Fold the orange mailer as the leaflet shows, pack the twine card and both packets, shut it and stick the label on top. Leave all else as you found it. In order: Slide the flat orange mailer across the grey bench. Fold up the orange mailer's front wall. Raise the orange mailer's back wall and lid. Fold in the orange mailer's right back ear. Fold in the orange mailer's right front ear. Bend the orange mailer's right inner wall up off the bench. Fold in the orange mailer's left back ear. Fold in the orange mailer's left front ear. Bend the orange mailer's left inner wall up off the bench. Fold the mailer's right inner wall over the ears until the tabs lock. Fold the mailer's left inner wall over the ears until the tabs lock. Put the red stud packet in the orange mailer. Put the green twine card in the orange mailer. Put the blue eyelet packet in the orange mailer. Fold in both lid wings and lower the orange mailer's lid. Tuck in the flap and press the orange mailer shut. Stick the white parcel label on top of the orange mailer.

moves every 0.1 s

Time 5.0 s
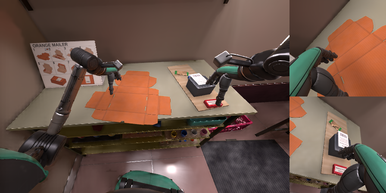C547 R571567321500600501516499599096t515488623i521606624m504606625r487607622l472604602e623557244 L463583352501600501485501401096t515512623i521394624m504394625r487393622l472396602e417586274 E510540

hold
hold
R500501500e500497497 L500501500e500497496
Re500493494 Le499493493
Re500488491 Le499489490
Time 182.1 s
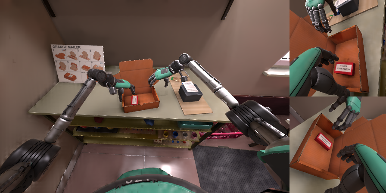C547 R526601372495598519400495501084t515497624i521596625m504597625r487597622l472597606e591569293 L476607349501600503424503435076t515494627i521403627m504404625r488400621l473404607e421585265 E493544

R499498489484510497500 L482497473501483498500
R492498484485509497500 L482497473501484498500
R479498475489506498500 L481497473501484498500i500499499
R467499468494503499500 L478497473501484499500i500499499
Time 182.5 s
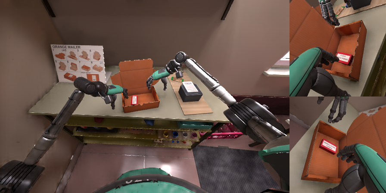C547 R521600363500600501401500512084t515497624i521596625m504597625r487597622l472597606e589568294 L469605338503600506442507419087t515505625i521406627m504401625r488400621l473404607e414590251 E493544

R461500464497501500500 L471497475501486499500
R460500465 L464497477501488499500i500499499
R459500465 L459499483500492500500i500493498
R462500468 L459500489500496500500i500498499
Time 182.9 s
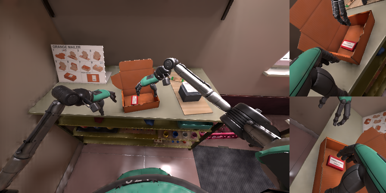C547 R504600349500600500401500513084t515497624i521596625m504597625r487597622l472597606e587572293 L454604330504600508454509412086t515505625i520408628m504401625r488400621l473404607e405589237 E493544

R476500479 L473500495i501492498
R491500492 L489500498i501493498
hold
Li500498499
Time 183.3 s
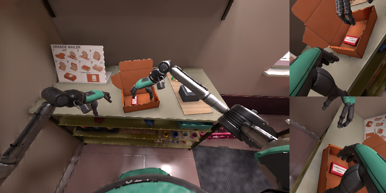C547 R500600345500600500401500513084t515497624i521596625m504597625r487597622l472597606e586574292 L449604329504600508455509411087t515505625i521405627m504401625r488400621l473404607e402587233 E493544

Li500498499
Li500498499
R499499499 Li500493498
R500499498 L499500500i500498499
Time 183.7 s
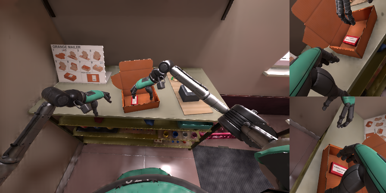C547 R500600345500600500401500513084t515497624i521596625m504597625r487597622l472597606e586574292 L449604329504600508455509411087t515505625i521407628m504401625r488400621l473404606e402587233 E493544

Li500493498
Li500498499
Li500493498
Li500498499
Li500493498 B501498501
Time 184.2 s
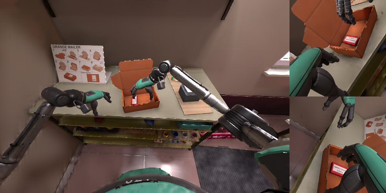C547 R500600345500600500401500513084t515497624i521596625m504597625r487597622l472597606e586574292 L449604329504600508455509411086t515505625i520408628m504401625r488400621l473404606e402587233 E493544

Li500498499 B504490506
L501500500i501493498 B509477515
Li500498499 B515463524
R505501503 Li501493498 B520452531
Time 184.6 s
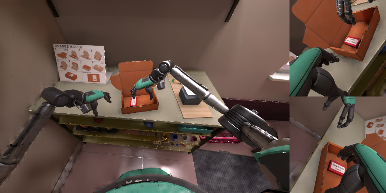C547 R501600345500600500401500513084t515497624i521596625m504597625r487597622l472597606e586574291 L449604329504600508455509411086t515505625i521408628m504401625r488400621l473404606e401587234 E493543

Li500498499 B523445535
Li500493498 B524443536
Li500498499 B522446534
Li500493498 B519453530
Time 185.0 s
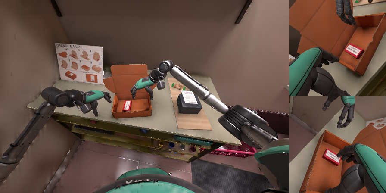C547 R500600345500600500401500513084t515497624i521596625m504597625r487597622l472597606e583574289 L449604329504600508454508411086t515505625i521408628m504401625r488400621l473403606e399587233 E493544

Li500498499 B514464523
Li500493498 B509478514
Li500498499
Li501493498
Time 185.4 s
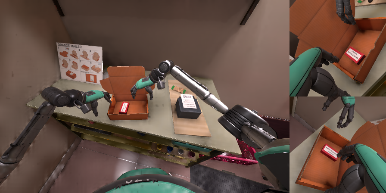C547 R500600345499600500401499513084t515497624i521596625m504597625r487597622l472597606e585574291 L449604329503600507454508411086t515505625i520408628m504401625r488400621l473403606e401587232 E493544

Li500498499
Li501493498
Li500498499
Li500493498
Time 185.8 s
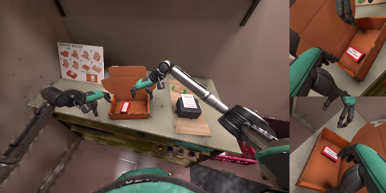C547 R500600345500600500401500513084t515497624i521596625m504597625r487597622l472597606e586574292 L449604329504600508455509411086t515505625i521408628m504401625r488400621l472403606e402587233 E493544

Li500498499
Li500493498
Li500498499
Li500493498
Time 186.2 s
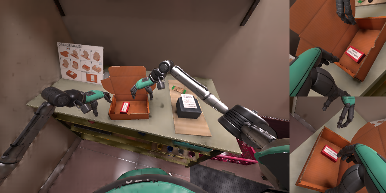C547 R500600345500600500401500513084t515497624i521596625m504597625r487597622l472597606e586574292 L449604329504600508455509411086t515505625i520408628m504401625r488400621l472403606e402587233 E493544

Li500498499
R501499500 L501499500i501493498
R500498500e500505503 Li500498499e499506503
Re500509505 Li501493498e498511506
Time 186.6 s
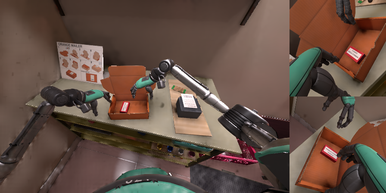C547 R500598345500600500401500513084t515497624i521596625m504597625r487597622l472597606e586573292 L449603329504600508455509411086t515505625i521408628m504401625r488400621l472402606e402586233 E493544

Re501513506 Li500498499l500498499e497514508
R500499501e501511506 Li500493498e497511507
R500501500e500508504 L500500500i500498499
R500499500 Li500493498
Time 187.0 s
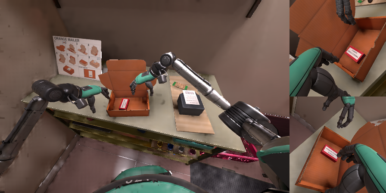C548 R501593342500600500401500513084t515497624i521596625m504597625r487597622l472597606e586572292 L449597327504600508455508411086t515505625i520408628m504401625r488400621l473402606e401586234 E493544

Li500498499
Li501493498
L500500500i500498499
Li500493498
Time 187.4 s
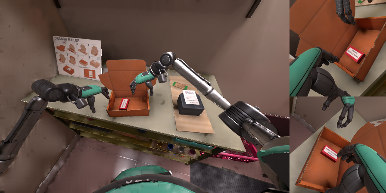C548 R501593343500600500401500513084t515497624i521596625m504597625r487597622l472597606e586572292 L449597327504600508455509411086t515505625i521407628m504401625r488400621l473402606e401586234 E493544

R503501499500502500500t500497501i500503500m500502500r500502500l500502499 L500500500i500498499
R515501496500508500500 L499500499i501493498
R529502493500515500500i500502500 L497500497i500498499
R536502491500519500500 L497499497i500493498
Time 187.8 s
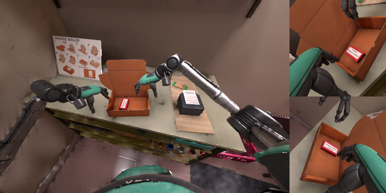C548 R508594341500600500404500527090t515494625i521599625m504598625r487599622l472599605e592572288 L449597326504600508455509411086t515505625i521407628m504401625r488400621l473402606e401586233 E493544

R536502491500519500500 L498499497i500498499
R535502492500519500500 L497500497i501493498
R535503492500519499500 L496501497i500498499
R535503493500519499500 L496500498i500493498
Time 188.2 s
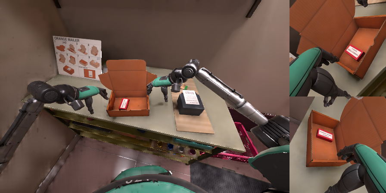C548 R523595338500600501414499552090t515494625i521599625m504598625r487599622l472599605e606571278 L447597325504600508455509411086t515505625i521407628m504401625r488400621l473402606e400585232 E493544

R534502496500519500500 L497500497i500498499
R532502502500519500500 L497500497i500493498
R529501509500519500500 L497500497i500498499
R526501518500519500500 L497499498i501493498
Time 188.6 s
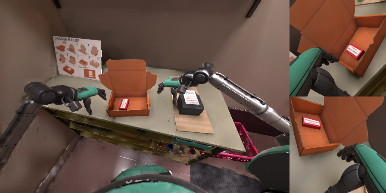C548 R535595340499600501431499573089t515494625i521599625m504598625r487599622l472599605e615566269 L446597324504600508455509411086t515505625i520407628m504401625r488400621l473402606e399585230 E493544

R523501524500519499500 L497500498i500498499
R522500528500519499500 L497500498i501493498
R522500529500519500500 L497500497i500498499
R522500530500520500500 L497500497i500493498
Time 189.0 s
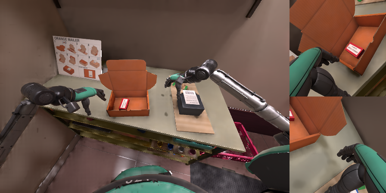C548 R544596351499600500454499589089t515494625i521599625m504598625r487599622l472599605e615566270 L445597323504600508455509411086t515505625i521407628m504401625r488400621l473402606e399584229 E493544

R521500530500519499500 L497500497i500498499
R521500530500519499500 L497500498i500493498
R521500530501519500500 L496500498i500498499
R522500530501519500500 L496500497i500493498
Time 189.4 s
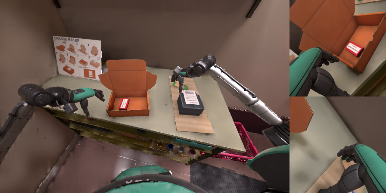C548 R553596364499600501479499598089t515494625i521599625m504598625r487599622l472599605e611568274 L443597322504600508455509411086t515505625i520407628m504401625r488400621l473402606e398584227 E493544

R521500530501519499500 L497499497i500498499
R521500530500519499500 L497499497i501493498
R521500530500520499500 L497500498i500498499
R521500530501520500500 L497500498i501493498
